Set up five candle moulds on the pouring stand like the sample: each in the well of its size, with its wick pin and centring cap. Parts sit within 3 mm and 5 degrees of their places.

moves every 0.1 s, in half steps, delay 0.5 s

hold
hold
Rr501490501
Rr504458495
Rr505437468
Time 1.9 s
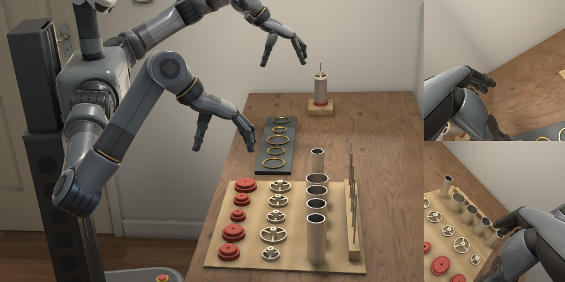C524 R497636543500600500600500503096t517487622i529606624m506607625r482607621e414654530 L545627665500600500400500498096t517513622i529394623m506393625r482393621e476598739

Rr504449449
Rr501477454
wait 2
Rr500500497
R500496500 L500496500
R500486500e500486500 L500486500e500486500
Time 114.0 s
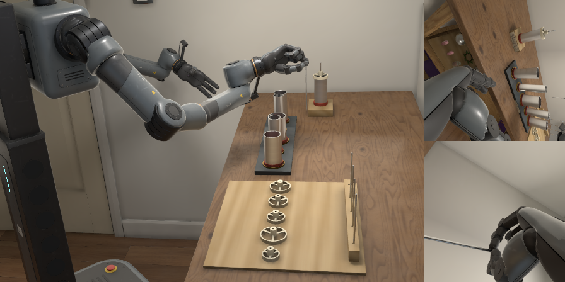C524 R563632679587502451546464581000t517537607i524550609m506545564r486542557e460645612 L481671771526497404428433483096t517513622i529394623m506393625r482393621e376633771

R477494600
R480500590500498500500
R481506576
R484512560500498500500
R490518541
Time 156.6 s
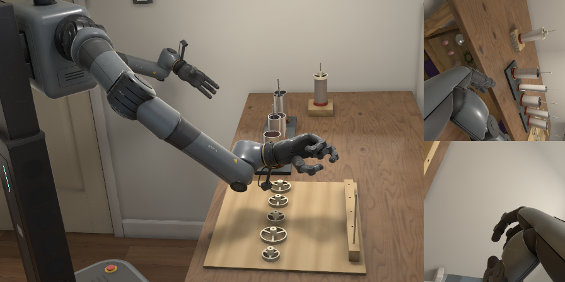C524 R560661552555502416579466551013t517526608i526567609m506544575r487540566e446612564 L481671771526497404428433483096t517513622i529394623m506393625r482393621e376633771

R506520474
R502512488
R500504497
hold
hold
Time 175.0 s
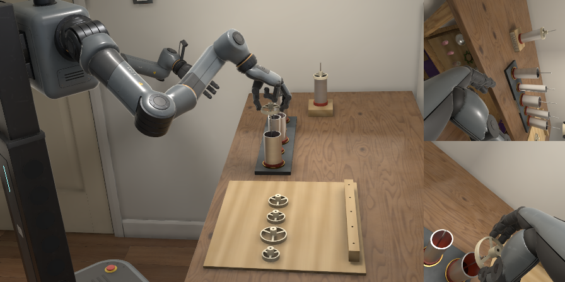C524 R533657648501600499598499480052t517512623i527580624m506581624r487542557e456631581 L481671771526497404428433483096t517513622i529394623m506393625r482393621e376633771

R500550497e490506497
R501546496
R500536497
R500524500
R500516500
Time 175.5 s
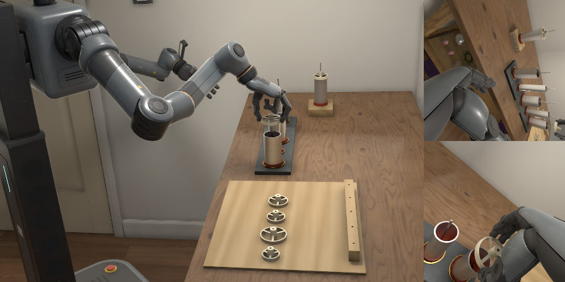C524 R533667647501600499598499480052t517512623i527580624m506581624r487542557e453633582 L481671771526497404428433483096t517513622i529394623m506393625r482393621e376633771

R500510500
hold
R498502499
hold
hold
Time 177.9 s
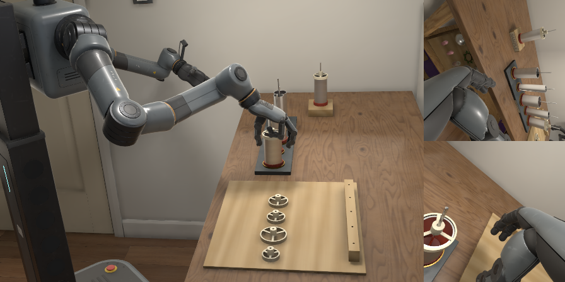C524 R533676618500600500598500480068t517504623i527589624m506589625r487540566e436629567 L481671771526497404428433483096t517513622i529394623m506393625r482393621e376633771

R499530448
R498522459
R497518469500500500500
R498510483
hold
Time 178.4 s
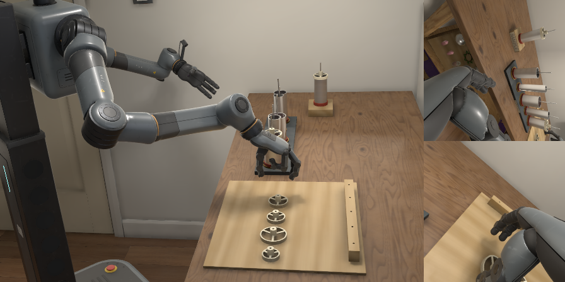C524 R532689597500600500598500480068t517504623i527589624m506589625r487540566e427627563 L481671771526497404428433483096t517513622i529394623m506393625r482393621e376633771

hold
hold
hold
R500514500t500504500i500496500m500497500
R500530500t500506500i499494500m500495500
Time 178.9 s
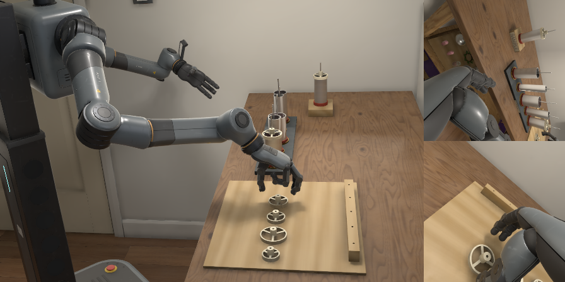C524 R532692590500600500598500480068t517504623i527589624m506589625r487540566e425627562 L481671771526497404428433483096t517513622i529394623m506393625r482393621e376633771

R500536500i499494500m500495500
R501532498t500505500i499494500m500495500
R500524500t500504500i499495500m500495500
R500514500t500504500i500495500m500495500
R500506500t500504500i500495500m500495500
Rt500499500i500495500m500495500
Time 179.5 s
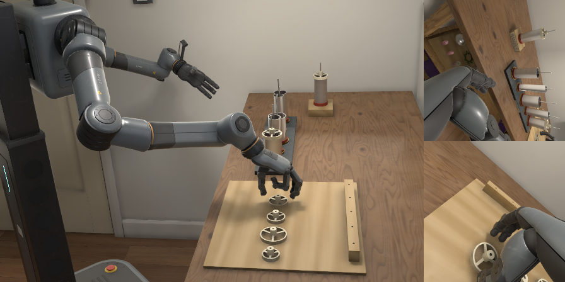C524 R532697590500600500598500480059t517509623i527583624m506585625r487540566e425629564 L481671771526497404428433483096t517513622i529394623m506393625r482393621e376633771

Rt500501500i500500501m500499500
Rt500505500i500499500m500499499
Rt501511499i500498499m500498499r500500497
Rt501512499i500496499m500496499
Rm500495499r500500497
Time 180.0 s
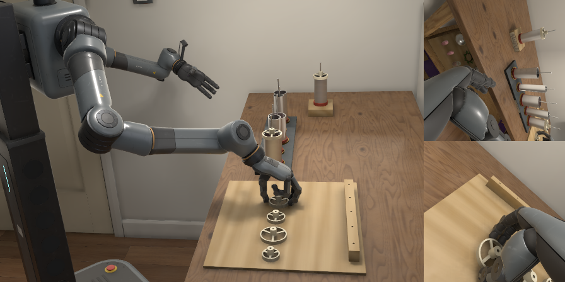C524 R532701590500600500598500480049t517512623i526577625m506579625r487540566e425631565 L481671771526497404428433483096t517513622i529394623m506393625r482393621e376633771

Rt501511499i500494500m500494499r500500497
R500498500r500500497
R506482502r500500497
R515464510
R539456525r500501497
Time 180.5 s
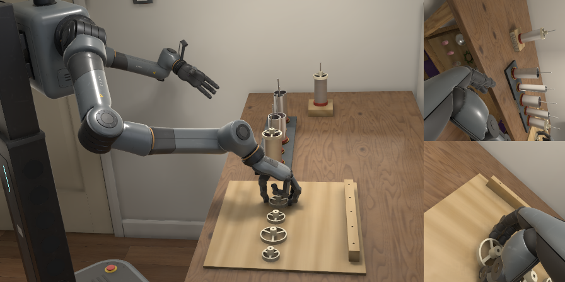C524 R532701590500600500598500480048t517514623i526578624m506579624r487540564e425631565 L481671771526497404428433483096t517513622i529394623m506393625r482393621e376633771

R561458543e564494517
R574464558e577500530
R575470570r500501499e579508542
R562470582e571510549
R547468594
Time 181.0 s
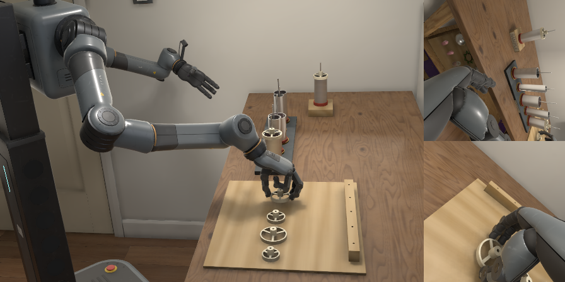C524 R536695593500600500598500480047t517514623i526577625m506578624r487540559e429630565 L481671771526497404428433483096t517513622i529394623m506393625r482393621e376633771

R533468598r500501499
R525468601
R520468605
R515468604
R514468602
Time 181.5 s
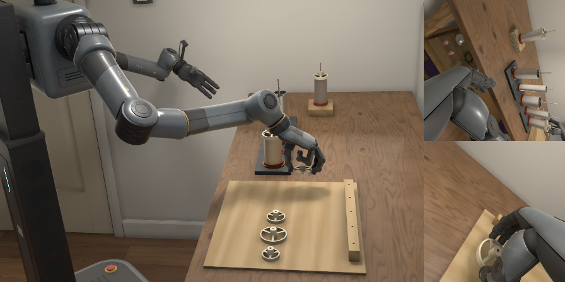C524 R553686613500600500598500480047t517514623i526577625m506578624r487542557e448632576 L481671771526497404428433483096t517513622i529394623m506393625r482393621e376633771

R512468604
R512468604
R512468604
R512468604e541488573
R512468604
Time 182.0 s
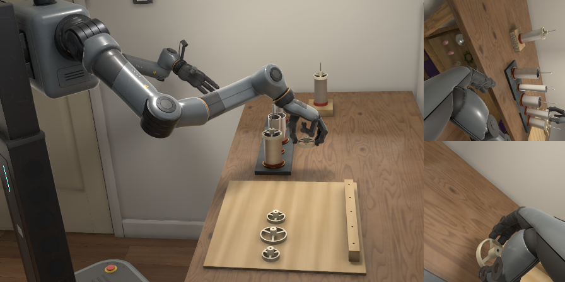C524 R559678641500600500598500480047t517514623i526577625m506578624r486543556e461635592 L481671771526497404428433483096t517513622i529394623m506393625r482393621e376633771

R514468602
R514468602
R512468604
R510468604
R504468605
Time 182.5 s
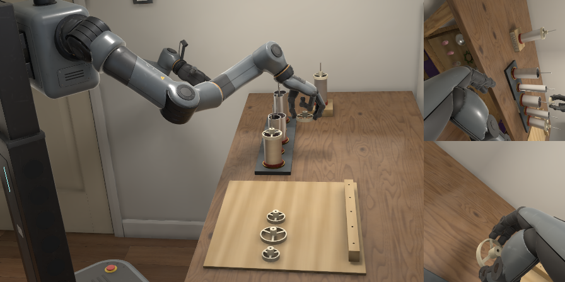C524 R562669669500600500598500480047t517514623i526577625m506578624r486543556e472633612 L481671771526497404428433483096t517513622i529394623m506393625r482393621e376633771

R497468604
R487468601
R476468597
R461474587
R453480573
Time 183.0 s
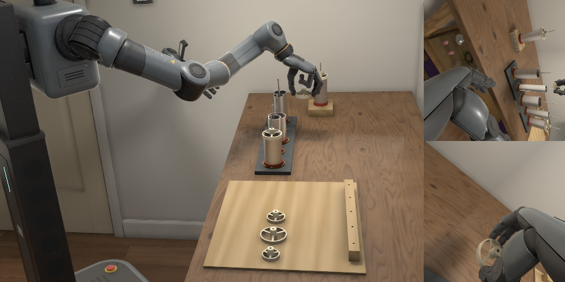C524 R565661698499600500598501480047t517514623i526577625m506578624r486543556e478625638 L481671771526497404428433483096t517513622i529394623m506393625r482393621e376633771

R454488558
R460492548e492494522
R469504534
R479510522
R491508511
